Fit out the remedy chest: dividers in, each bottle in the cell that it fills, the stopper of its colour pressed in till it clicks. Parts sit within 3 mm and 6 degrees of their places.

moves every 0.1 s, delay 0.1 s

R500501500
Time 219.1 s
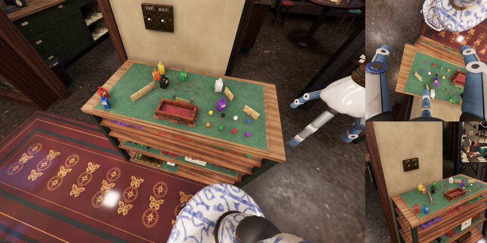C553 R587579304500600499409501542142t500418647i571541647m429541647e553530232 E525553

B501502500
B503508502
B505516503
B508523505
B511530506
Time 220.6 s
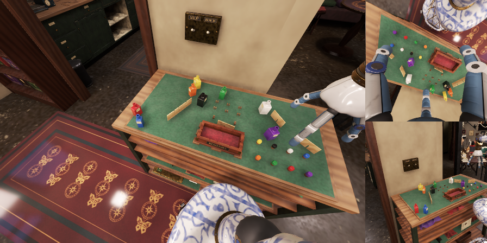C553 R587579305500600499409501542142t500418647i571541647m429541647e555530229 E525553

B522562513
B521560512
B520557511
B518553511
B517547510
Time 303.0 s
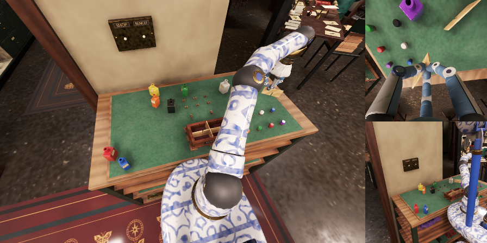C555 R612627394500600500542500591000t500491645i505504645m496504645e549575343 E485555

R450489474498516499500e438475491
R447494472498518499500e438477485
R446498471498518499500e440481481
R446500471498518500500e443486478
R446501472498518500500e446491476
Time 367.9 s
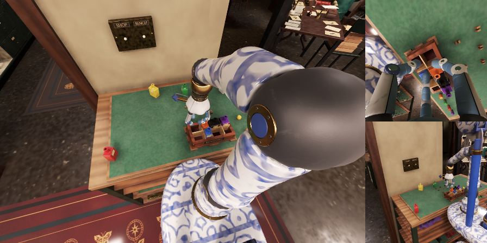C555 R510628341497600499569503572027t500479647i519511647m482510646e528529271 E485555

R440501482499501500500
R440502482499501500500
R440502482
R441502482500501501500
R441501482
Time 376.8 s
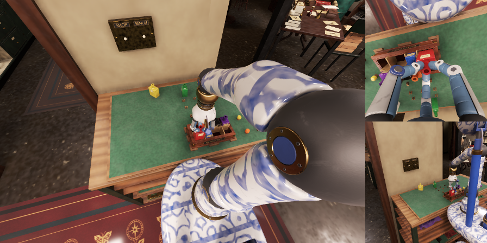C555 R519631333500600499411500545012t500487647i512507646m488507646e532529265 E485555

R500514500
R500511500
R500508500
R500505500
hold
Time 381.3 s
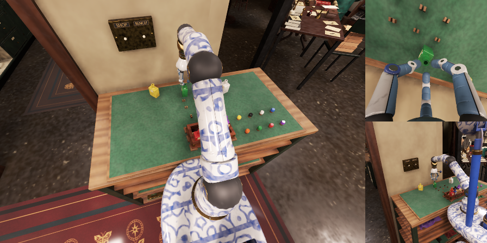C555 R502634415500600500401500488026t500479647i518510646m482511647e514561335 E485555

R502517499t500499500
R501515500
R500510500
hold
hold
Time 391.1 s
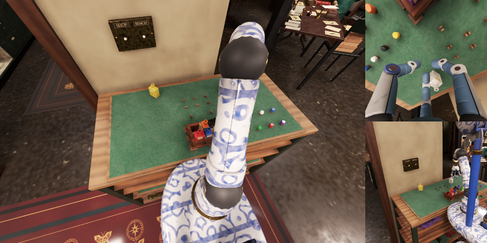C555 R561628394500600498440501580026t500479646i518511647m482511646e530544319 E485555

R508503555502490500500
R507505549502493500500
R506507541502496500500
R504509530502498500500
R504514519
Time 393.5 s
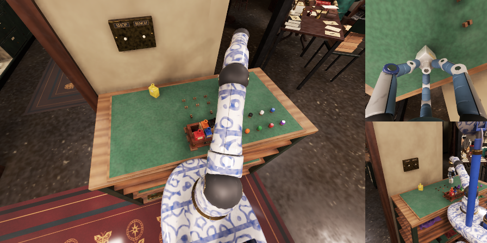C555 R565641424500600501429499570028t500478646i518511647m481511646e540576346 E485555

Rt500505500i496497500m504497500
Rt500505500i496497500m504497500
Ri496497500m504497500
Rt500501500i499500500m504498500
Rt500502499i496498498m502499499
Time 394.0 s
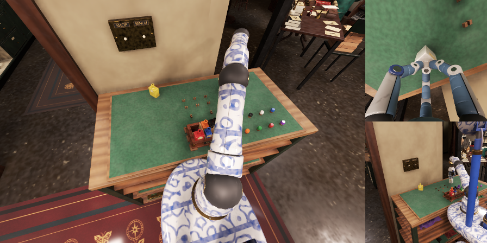C555 R565641424500600501429499570015t500485647i514508647m486508647e540576346 E485555

Rt500507497i491495495m508496496
Rt500509496i487493493m510494494
R500495500t500509496i488493494
R500485499
R499475498500501500500
R498468497500503500500
R496467494500505500500t500509495i488492493m511494494
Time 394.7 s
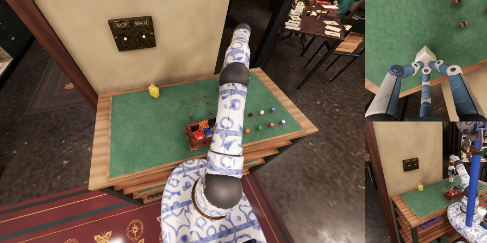C555 R565635423500600501429499571012t500486647i512507647m487507646e541575345 E485555

R494469489500507500500t500511495i487491492m513493493
R491471485500511500500t500512494i485490491m514493492
R488473481500514500500
R483476474499520500500
R478479464499527500500e473458466
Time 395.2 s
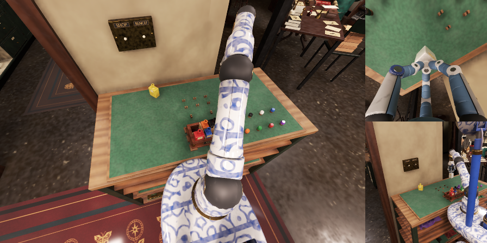C555 R561618417501600502443499582012t500486646i513507647m488507646e537564339 E485555

R473484456500533500500e470456457
R470489450500536501500e472459451
R469494448499538501500e478465449
R468498448499538501500
R468500448499538500500
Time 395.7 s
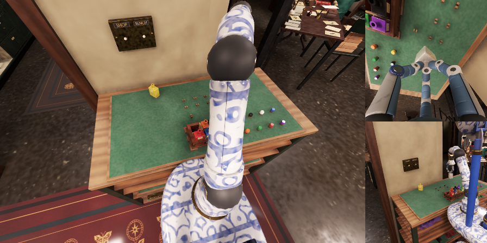C555 R546610393501600502502498600012t500486646i513507647m488507646e523541314 E485555

R468501448499538500500
R467501448498538500500
R468500448498537501500
R468501448499533501500
R469502449499526500500
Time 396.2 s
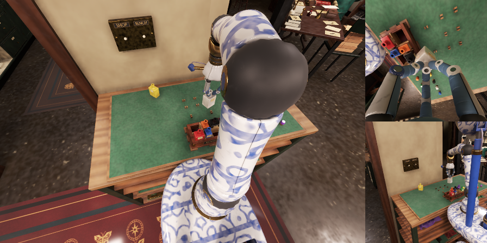C555 R529610364501600501567498574012t500486646i513507647m488507646e525530284 E485555

R473508457499518500500
R480517469499510500500
R488522481499505500500
R494523491
R497518497
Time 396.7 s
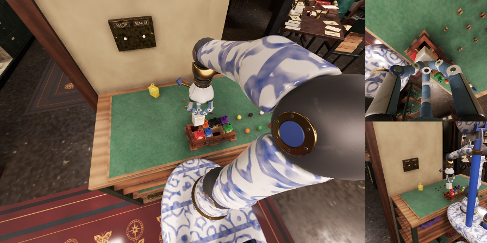C555 R516616344502600501586498550012t500486646i513507647m488507646e535529269 E485555

R499509500
hold
hold
hold
hold
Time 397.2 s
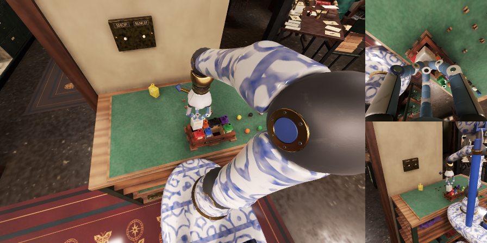C555 R515621343502600500587498550012t500486646i513507647m488507646e534529270 E485555

R501504502501502501500
R501509503502504502500
R501511502
R500510501
R500506500
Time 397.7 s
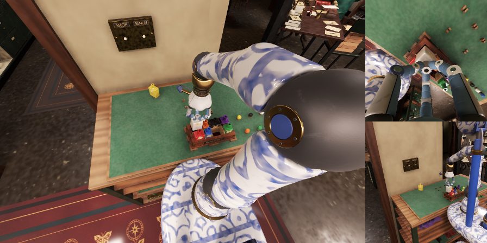C555 R516624344500600502588499547012t500486646i513507647m488507646e533529271 E485555

hold
hold
hold
hold
R500504500
R500507500
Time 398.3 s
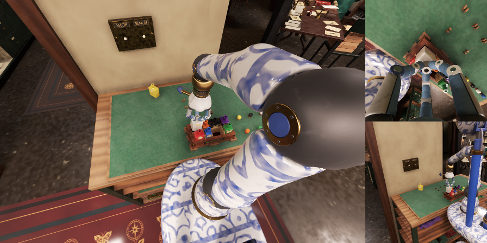C555 R516625344500600502588499547012t500486646i513507647m488507646e533529271 E485555

R502507499
R503506498
R503507499
R501509500
R499511500501501500500
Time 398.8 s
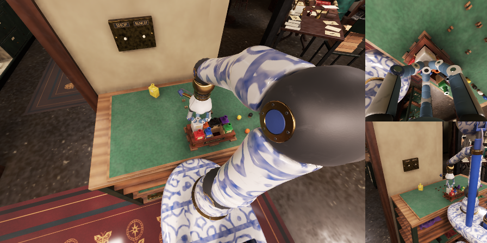C555 R517629344500600502588499547012t500486646i513507647m488507646e532529272 E485555

R499513500
R499514500
R500515500
R501512500
R500508500
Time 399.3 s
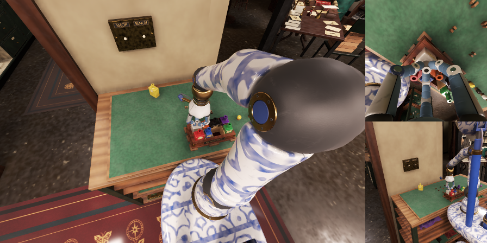C555 R516636343500600502589499546012t500486646i513507647m488507646e529529275 E485555

hold
Rt501511494i485490490m512493493
hold
hold
hold
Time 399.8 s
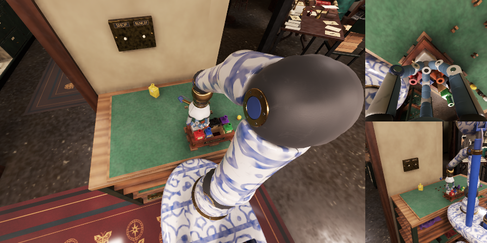C555 R516638343500600503589499546012t500486646i513507647m488507646e529529276 E485555

R500501500t500506498i492495496m507496497
Rt500501500i500500501m501500500
Rt500499500i501500500m499501500
Rt500499500i501501500m498501500
Rt500498499i501501499
Rt500497499i502501499m498501499
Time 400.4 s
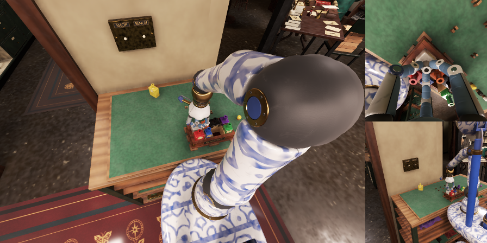C555 R516637344500600503589499546016t500484647i515508647m486508646e529529276 E485555

Rt500495500i504503499m496502500
hold
Ri502502500m497502501
hold
R500496500
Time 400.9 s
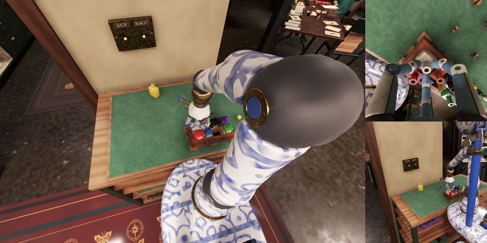C555 R516638343500600503589499546025t500480647i518511646m483510646e529529276 E485555

R500486500
R495481507500499500500
R484483519
R474489530500497500500
R468494537501494500500
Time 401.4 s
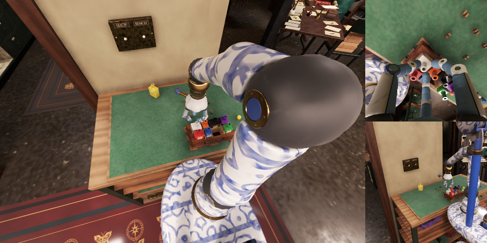C555 R512629349500600503588499548025t500479647i518511646m482510647e528529276 E485555

R465497541501492500500
R463499544501491501500
R462501545502489501500
R462501544502488501500
R461501545502488501500
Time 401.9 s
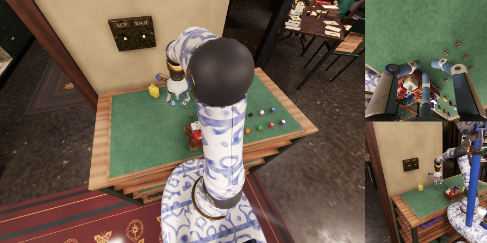C555 R492628372500600504578498562025t500479647i518511646m482510647e512534295 E485555

R461502546502489501500
R462502545502489501500
R463502545502488501500
R463503544502489501500
R465504541502492501500
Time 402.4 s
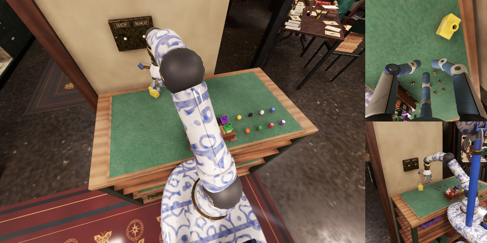C555 R471628397498600505563498578025t500479647i518511646m482510647e498548316 E485555

R470505536502495501500
R475506531
R482509523501499501500
R489514514
R495513507
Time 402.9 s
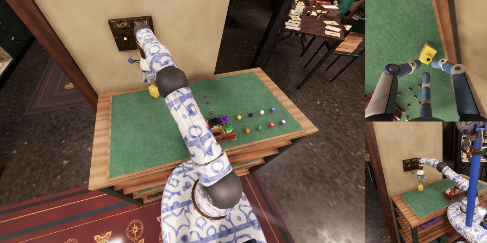C555 R457631413497600505558497582025t500479647i518511646m482510647e491572334 E485555

R498507503
hold
hold
hold
hold
R501508500t500497500i502501500m497502500
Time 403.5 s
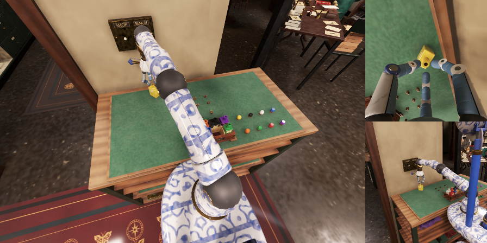C555 R456634415497600506558497582025t500479647i518511646m482510647e490576336 E485555

R503515500
R502518500m498501500
R501516500
R500510500
hold
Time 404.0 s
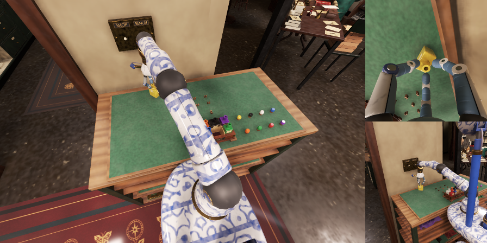C555 R456640415497600506558497582031t500477647i520512646m480512647e490575336 E485555

hold
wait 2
Rt500505500i496497500m505497500
hold
Rt500505500
Rt500505500i496498500m505497500
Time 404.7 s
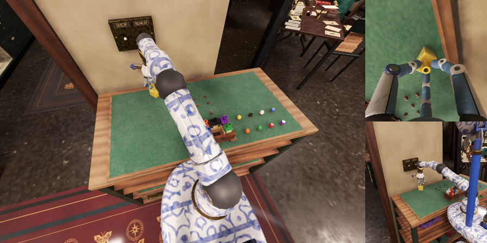C555 R456641415497600506558497582023t500481647i517510647m483509647e490575336 E485555

Rt500505500i496498500m505497500
Rt500505500i496498500m505497500
Rt500501500i496498500m505497500
Rt500502499i498499499m503498498
Rt500506497i493496496m508495495
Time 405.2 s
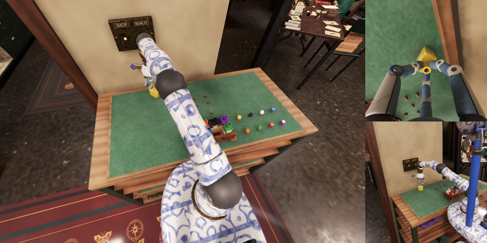C555 R456641415497600506558497582015t500484647i514508647m487507648e490575336 E485555

Rt500511495i488493493m513493492
Rt500513493i485492491m516491490
hold
R500494500t500508496i490494494m511494494
R500484500
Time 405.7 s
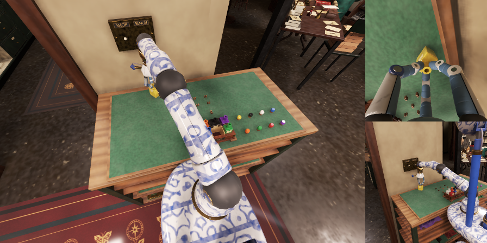C555 R456641415497600506558497582011t500487646i513508646m488506646e490575336 E485555

R501474499
R501467498i489493494
R503465497t500510496i488492493m513494493
R505466494500499500500t500511495i487491492m515493492
R509466491500497500500i486491491m515493491
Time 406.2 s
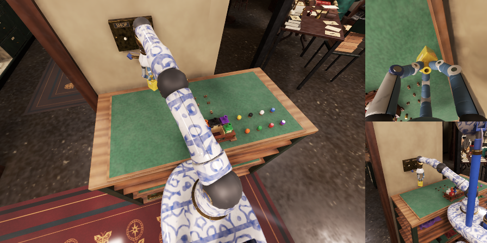C555 R457624414497600506558497582012t500486646i513508646m488506646e491575336 E485555

R514465488500495500500
R521473484500494501500
R529488477500492501500
R534498471501490501500e518451460
R539500466501488501500
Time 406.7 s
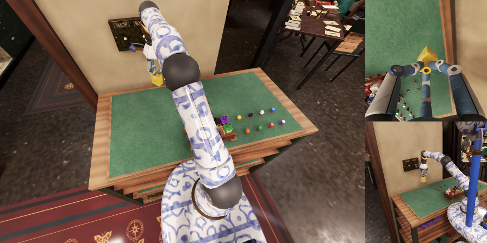C555 R468611405494600506547497588011t500486646i513507646m489506646e498558327 E485555

R545500461500486501500
R548501459500484501500
R548501459500484501500
R548501458499484501500
R549501458499484501500
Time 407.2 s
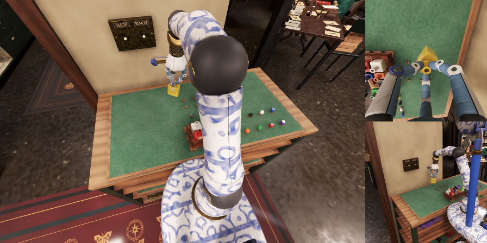C555 R493611383489599506521496598011t500486646i513507646m489506646e513537303 E485555

R548501459499484502500
R548501460498483502500
R549501460498484501500
R549501460498485501500
R548500459498486501500
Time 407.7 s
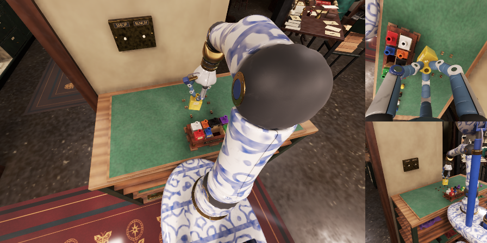C555 R519611360484599502490497599011t500486646i513507646m489506646e527530283 E485555

R548500460498489500500t500512494i486490492m515494492
R544505464499493500500
R536511470499496500500
R524517480498498499500
R512521491
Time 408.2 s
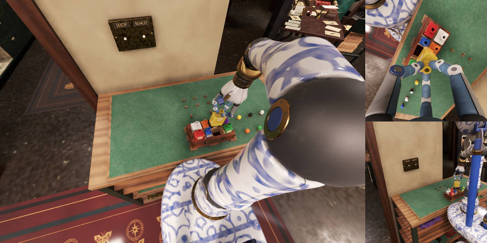C555 R541614341482598498474497597012t500487646i513507646m489507646e532529268 E485555

R505516498
hold
hold
R500501500
hold
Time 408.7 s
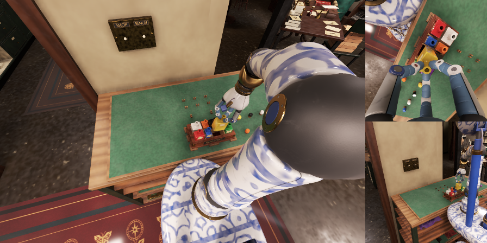C555 R543619339482598497474498597012t500487646i513507646m489507646e532529269 E485555

hold
R501505499500497499500
R502511498500495499500
R501513498
R500511499500499500500
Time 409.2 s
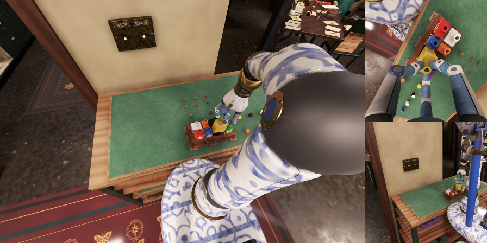C555 R543623339483599496470499595012t500487646i513507646m489507646e532529270 E485555

R500507500
hold
hold
hold
hold
R500504500i484491491m514493492
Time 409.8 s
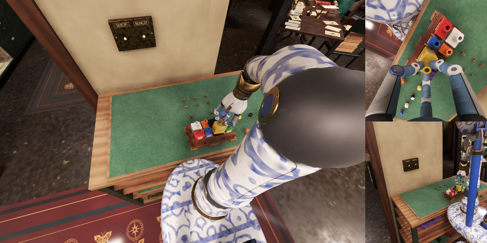C555 R543625339483599496470499595012t500487646i514507646m489507646e532529271 E485555

R500506500
R501505501
R502504501
R500505502501500498500
R497506502502500495500
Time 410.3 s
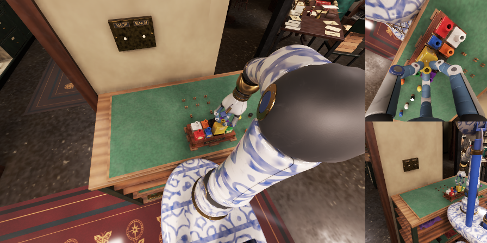C555 R544627339483599496469499595011t500487646i513508646m489506646e532529273 E485555

R495507500502500495500
R495508499502500495500
R496511498501500496500
R497514497501500497500
R499515498
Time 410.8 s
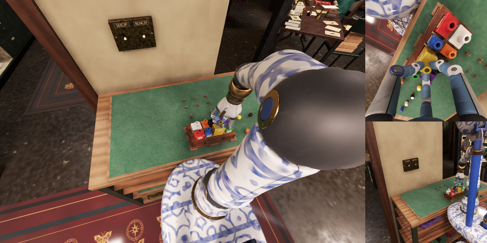C555 R542631339492600499469499595011t500487646i513508646m489506646e531529271 E485555

R500514499500500499500
R500512500
R500508501
R500504500
hold
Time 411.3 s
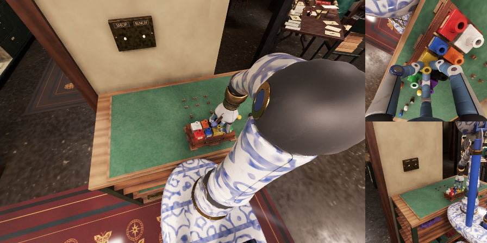C555 R542638339494600499469499595011t500487646i513508646m489506646e531529275 E485555

hold
hold
Rt501511494i485490491m514494493
hold
hold
Rt500506498i492495496m507497497
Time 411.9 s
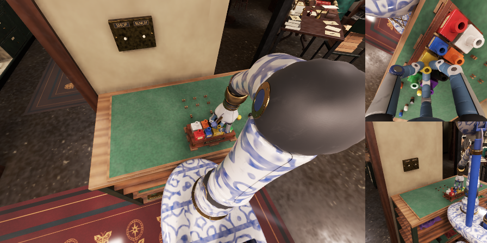C555 R542638339494600499469499595011t500487646i513507646m489507646e531529274 E485555

Rt500500501i499500500m500499500
Rt500499500i501501500m499500500
Rt500499500i501501500m498501500
Rt500498499i501501499
R500502500t500498499i502501499m498502499
Rt500495500i504503500m495503500
